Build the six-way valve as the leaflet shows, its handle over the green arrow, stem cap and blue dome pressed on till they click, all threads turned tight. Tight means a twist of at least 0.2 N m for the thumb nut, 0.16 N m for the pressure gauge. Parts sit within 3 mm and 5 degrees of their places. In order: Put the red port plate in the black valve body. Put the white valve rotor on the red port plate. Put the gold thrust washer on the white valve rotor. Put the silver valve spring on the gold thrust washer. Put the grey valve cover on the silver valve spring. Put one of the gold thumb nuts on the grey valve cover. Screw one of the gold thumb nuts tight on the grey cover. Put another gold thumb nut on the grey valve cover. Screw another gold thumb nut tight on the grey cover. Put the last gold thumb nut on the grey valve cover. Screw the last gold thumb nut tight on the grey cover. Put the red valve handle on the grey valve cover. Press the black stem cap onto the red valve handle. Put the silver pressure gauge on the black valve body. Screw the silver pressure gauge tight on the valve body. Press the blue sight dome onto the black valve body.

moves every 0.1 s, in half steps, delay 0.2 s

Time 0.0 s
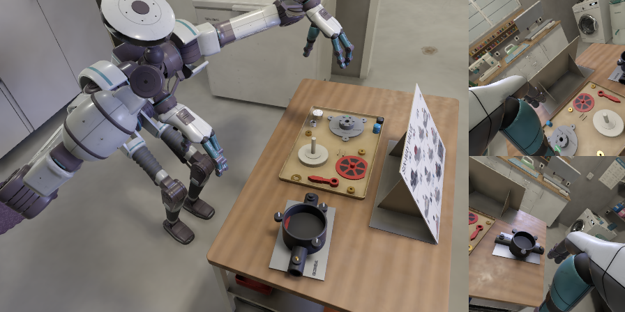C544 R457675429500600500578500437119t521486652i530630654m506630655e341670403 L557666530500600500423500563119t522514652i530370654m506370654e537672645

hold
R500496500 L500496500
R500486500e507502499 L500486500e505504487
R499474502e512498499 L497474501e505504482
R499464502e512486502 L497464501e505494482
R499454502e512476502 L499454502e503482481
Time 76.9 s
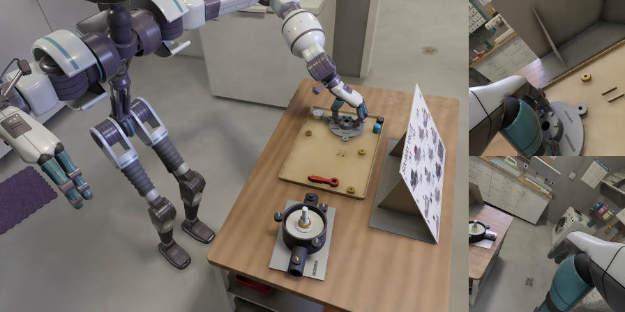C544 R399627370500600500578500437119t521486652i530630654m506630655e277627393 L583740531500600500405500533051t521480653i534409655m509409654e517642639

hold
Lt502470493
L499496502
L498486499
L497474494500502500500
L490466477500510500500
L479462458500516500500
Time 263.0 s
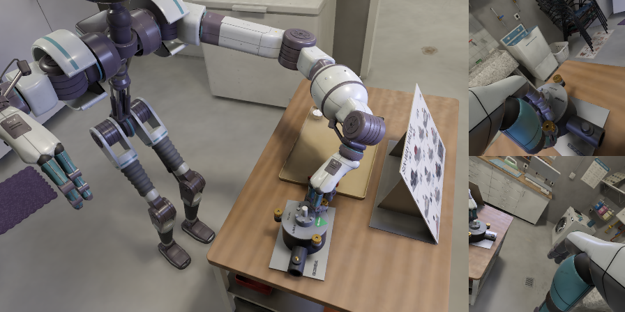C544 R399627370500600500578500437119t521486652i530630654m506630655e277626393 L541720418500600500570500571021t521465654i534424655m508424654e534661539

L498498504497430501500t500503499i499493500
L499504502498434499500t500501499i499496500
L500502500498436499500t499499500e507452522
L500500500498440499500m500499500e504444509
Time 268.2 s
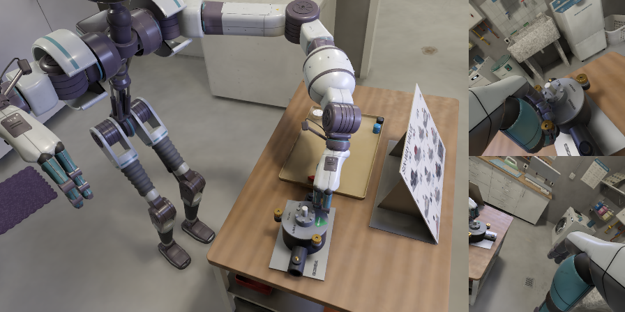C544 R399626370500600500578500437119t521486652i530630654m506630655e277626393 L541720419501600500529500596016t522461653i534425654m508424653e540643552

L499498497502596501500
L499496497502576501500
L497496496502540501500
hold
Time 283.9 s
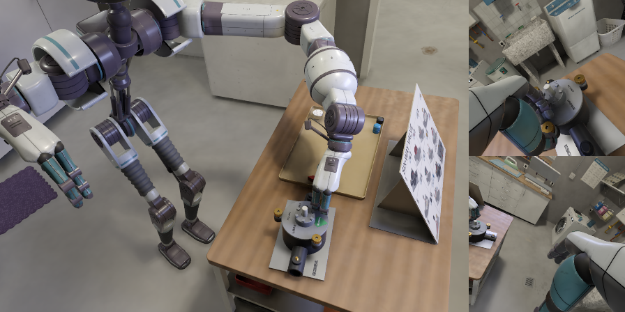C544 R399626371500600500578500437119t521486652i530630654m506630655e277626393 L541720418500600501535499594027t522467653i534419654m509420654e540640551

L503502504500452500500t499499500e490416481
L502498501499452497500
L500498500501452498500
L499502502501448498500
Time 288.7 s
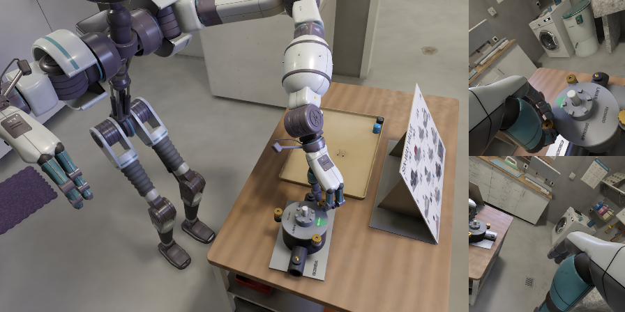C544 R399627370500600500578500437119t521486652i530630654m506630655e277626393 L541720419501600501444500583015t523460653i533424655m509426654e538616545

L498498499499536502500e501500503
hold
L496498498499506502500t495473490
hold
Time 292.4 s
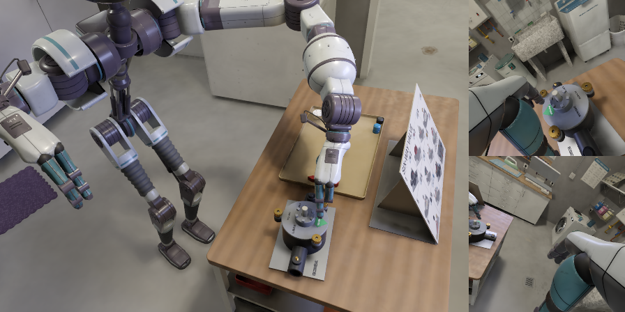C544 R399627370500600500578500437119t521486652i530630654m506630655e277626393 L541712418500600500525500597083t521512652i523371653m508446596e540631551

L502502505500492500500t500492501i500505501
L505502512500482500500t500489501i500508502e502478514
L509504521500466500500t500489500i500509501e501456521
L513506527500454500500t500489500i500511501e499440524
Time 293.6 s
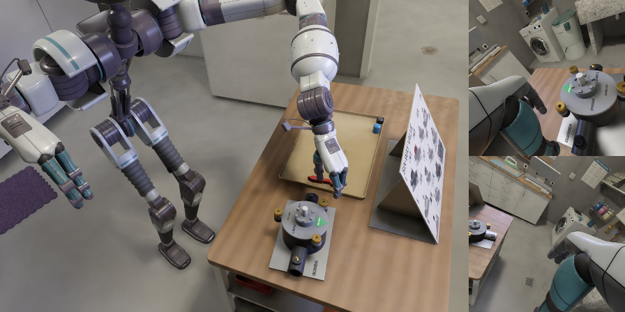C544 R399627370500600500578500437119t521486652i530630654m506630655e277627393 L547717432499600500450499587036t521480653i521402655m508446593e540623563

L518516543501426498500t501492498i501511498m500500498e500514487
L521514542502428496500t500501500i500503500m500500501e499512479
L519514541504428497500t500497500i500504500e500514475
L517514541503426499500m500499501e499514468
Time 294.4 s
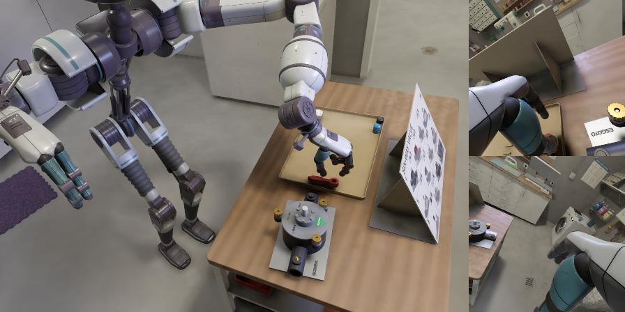C544 R399627370500600500578500437119t521486652i530630654m506630655e277626393 L554722449500600499400500502017t522468652i523417654m508445591e541628559

L513514536504442500500m500500501e497518471
L509510525504456500500e498514478
L508504515503470499500
L503504508502484501500
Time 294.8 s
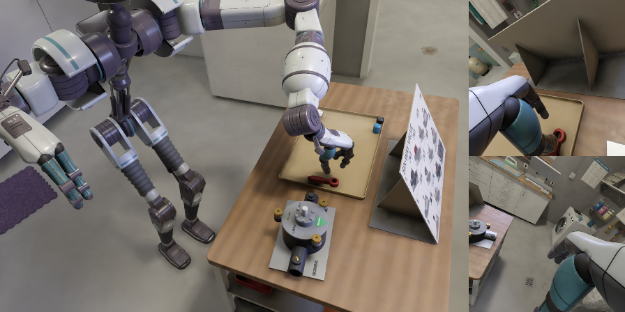C544 R399627370500600500578500437119t521486652i530630654m506630655e277626393 L557724457500600499409499458021t521471653i522414655m508445593e540632555

L500502504502494501500
hold
hold
L500510500
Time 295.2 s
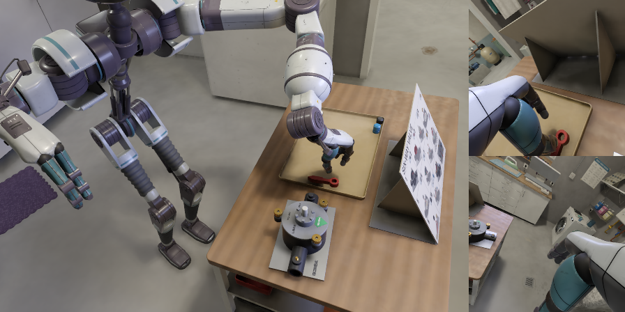C544 R399627370500600500578500437119t521486652i530630654m506630655e277626393 L558725458500600499414500449021t521471653i522413655m508445593e540634553

L500524500
L499544502
L501556503503500499500e498526487
L501560503e497526485
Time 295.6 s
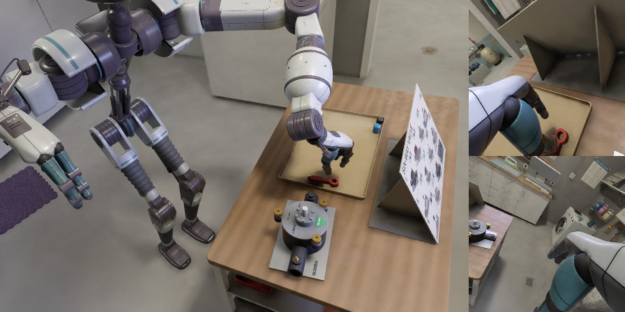C544 R399627370500600500578500437119t521486652i530630654m506630655e277626393 L558728458500600500414500449021t521471653i522413655m508445593e540635552

L500554500e498524487
L499542502e498520495
L499528502
L500516500
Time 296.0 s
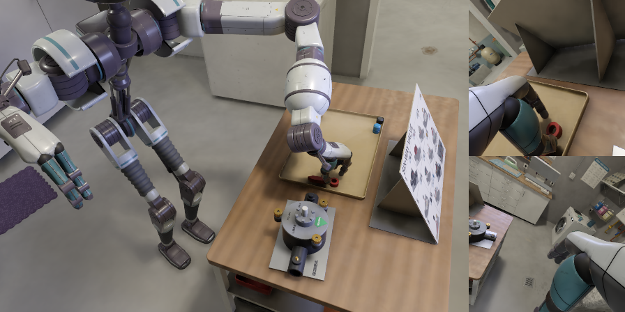C544 R399627370500600500578500437119t521486652i530630654m506630655e277626393 L558740459500600501414501449022t521471653i522413655m508445593e540640550

L499514502
L500508500
hold
hold
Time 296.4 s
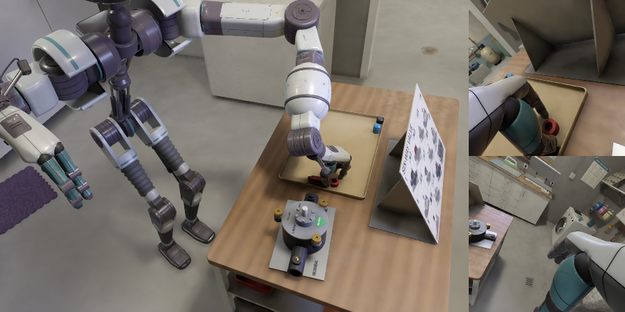C544 R399627370500600500578500437119t521486652i530630654m506630655e277626393 L558743459500600501414501449022t521471653i522413655m508445593e539643549

hold
Lt500496500i500503500
Lt500494500i500505500
hold
Lt500495500i501505500
Lt500501500i500501500
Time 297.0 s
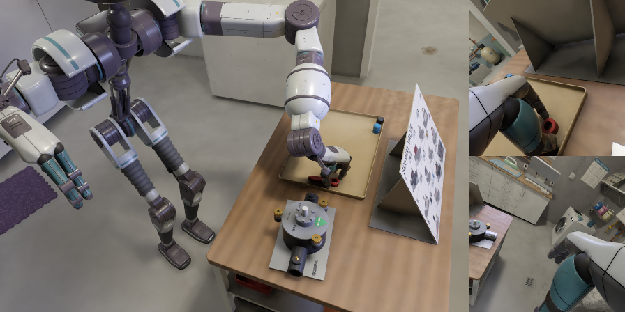C544 R399627370500600500578500437119t521486652i530630654m506630655e277626393 L558743459500600501414501449016t521467653i523416655m508445593e539643549

Lt501492498i502509498m500500498
Lt502482495i503518495m500501496
Lt503474492i504525492
Lm500500496
Lt502475492i503524492m500500496
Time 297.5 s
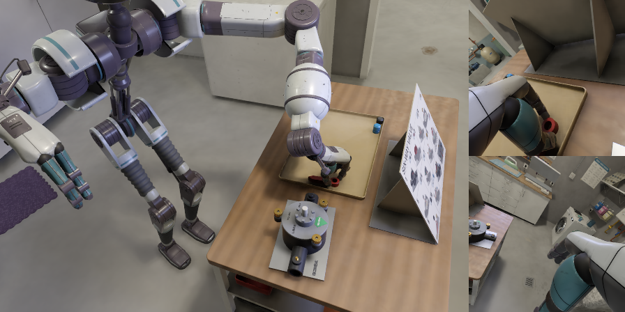C544 R399627370500600500578500437119t521486652i530630654m506630655e277626393 L558743459500600501414501449013t522465653i524419655m508445591e539643549

Lm500500496
Lm500500496
Lm500500496
L500492500
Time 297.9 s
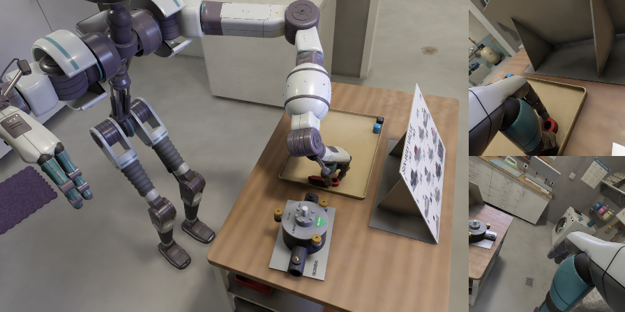C544 R399627370500600500578500437119t521486652i530630654m506630655e277626393 L558743459500600501414501449012t521464653i523420655m508446587e539643549

L498480499t503475493m500500496
L495466493500512500500
L489458483500532500500e504466518
L484456471500550500500t504475492m500499498e505460521
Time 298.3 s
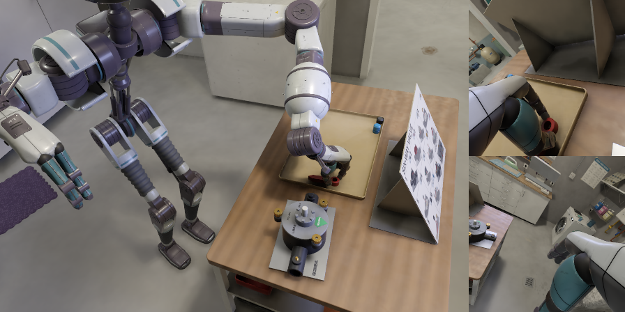C544 R399627370500600500578500437119t521486652i530630654m506630655e277626393 L558742459500600501414501449012t521464653i523420655m508446582e539642549

L477458463500564500500e505460525
L472462458499572502500e504464531
L473460457497574501500e504464536
L475460458497574501500e503468538
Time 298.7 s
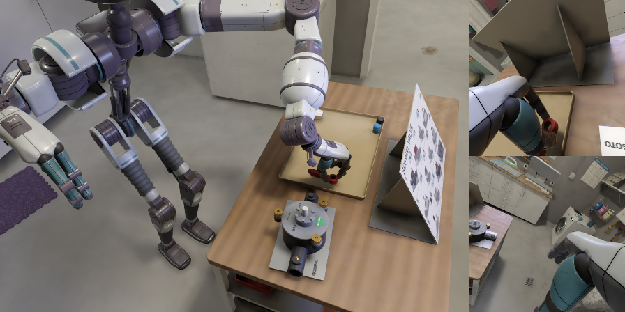C544 R399627370500600500578500437119t521486652i530630654m506630655e277627393 L555734454501600501404501473012t521464653i523419655m509445579e540635553

L471464460499574502500e502472535
L473460457497574501500e501470532
L472462458496574503500e500474530
L473462457496574503500e500476530
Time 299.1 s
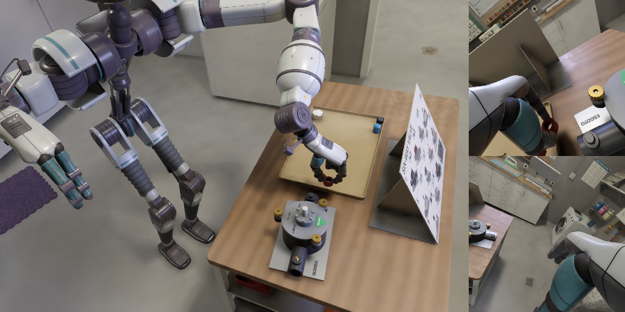C544 R399627370500600500578500437119t521486652i530630654m506630655e277626393 L550726446501600501403501524012t522464653i523419655m508445579e541628559

L475458458496574503500e498472517
L474462459499576502500e497468510
L475462458499576502500e496468498
L475466458498570504500e494462481
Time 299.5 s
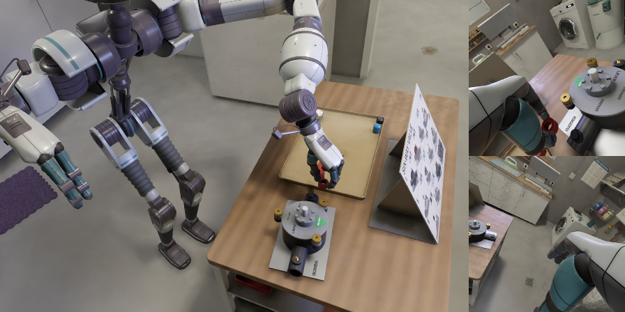C544 R399627370500600500578500437119t521486652i530630654m506630655e277626393 L544718436501600501433500574012t522464653i523419655m508445579e540622563

L479474462498562504500e493464474
L481472463496556503500e495480475
L481478467496554503500e501516485
L481480467496554503500e507562486
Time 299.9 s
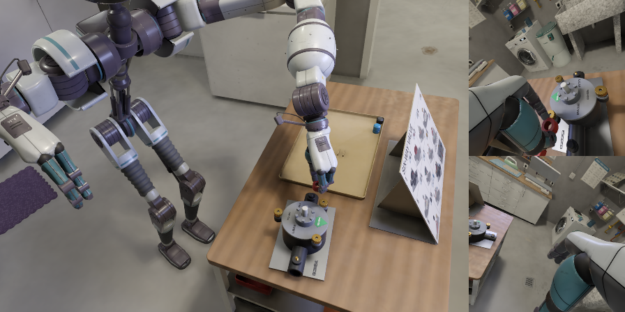C544 R399627370500600500578500437119t521486652i530630654m506630655e277626393 L539712429501600501472500596012t522464653i523419655m508445579e539614560

L480480465499558502500e508592484
L479478462499564502500e504608466
L475478458499570502500e496590444
L473478457499574502500e488560419
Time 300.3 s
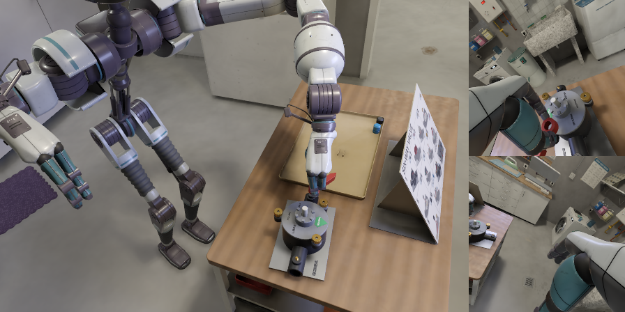C544 R399627370500600500578500437119t521486652i530630654m506630655e277627393 L535706421501600499516501599012t522464653i523419655m508445579e540624556

L471484456502572501500
L474490459502566501500
L477494466502558501500
L485498476500542500500e479510433
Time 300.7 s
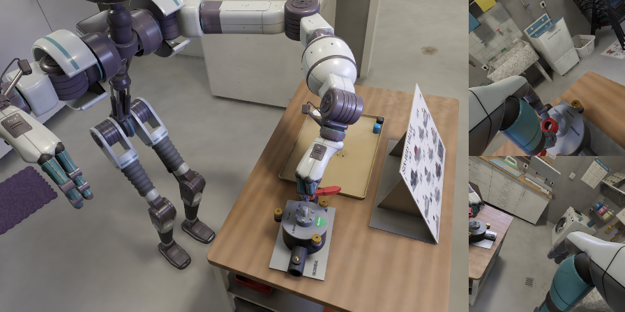C544 R399627370500600500578500437119t521486652i530630654m506630655e277626393 L530702413501600498557501582012t522464653i523419655m508445579e538637542

L490500484500528500500e484500453
Le492498476
hold
hold
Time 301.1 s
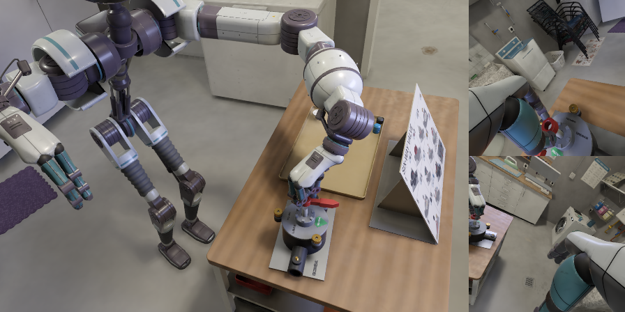C544 R399627370500600500578500437119t521486652i530630654m506630655e277626393 L526701407500600498582501557012t522464653i523419655m508445579e534640529

L500498500
hold
L501506498503504499500
L502510496503508499500
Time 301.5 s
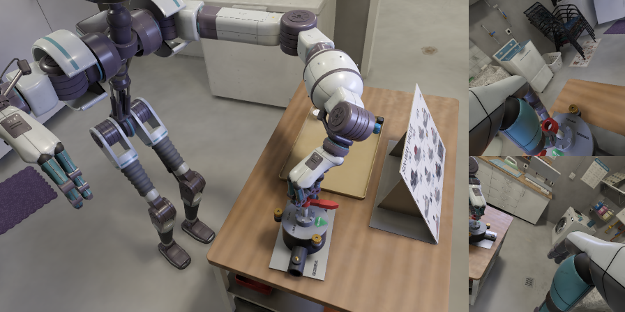C544 R399627370500600500578500437119t521486652i530630654m506630655e277626393 L526701407500600498584501554012t522464653i523419655m508445579e534640528

L502516496503508499500
L502518496503506499500
L501518498503504499500
L500516500
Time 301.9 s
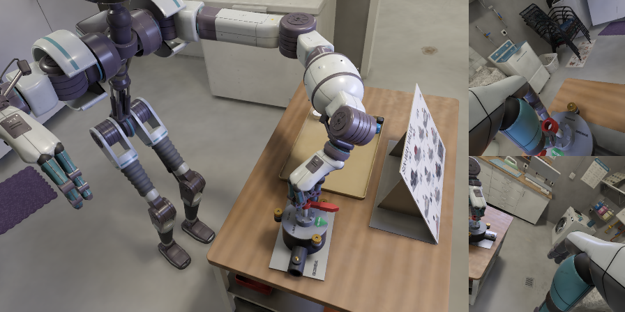C544 R399627370500600500578500437119t521486652i530630654m506630655e277626393 L526704406500600500587500550012t522464653i523419655m508445579e533641525

L500516500
L500520500
L500530500
L500536500e497514496
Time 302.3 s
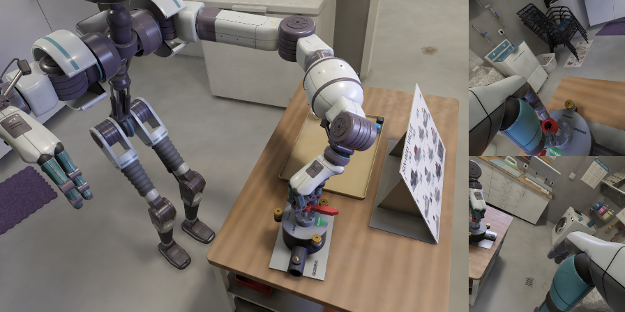C544 R399627370500600500578500437119t521486652i530630654m506630655e277626393 L526707406500600501587500549012t522464653i523419655m508445579e532643523

L500528500e498508499
L500516500
L500508500
hold
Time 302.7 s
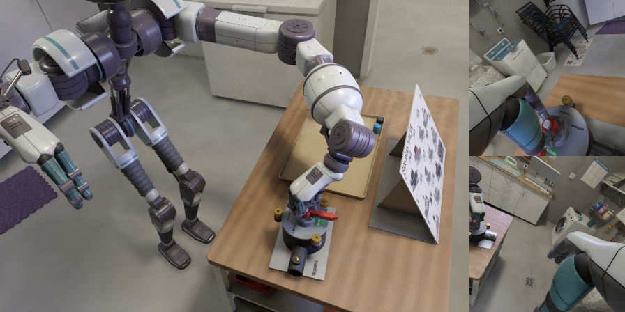C544 R399627370500600500578500437119t521486652i530630654m506630655e277626393 L527713406500600501587499549012t522464653i523419655m508445579e532646523

hold
Lt503477492i504523492
Lt501489497i502511497
L500500500t499500500i500500501
Lt500501500i500499500
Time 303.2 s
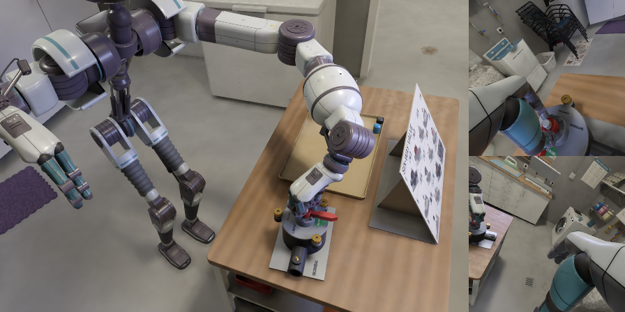C544 R399627370500600500578500437119t521486652i530630654m506630655e277626393 L527713406500600501587499549012t522464653i523419655m508445579e532646523

hold
L500498500t500501500i500500499
Lt500501500i499499500
Lt500506500i499495500m500500502
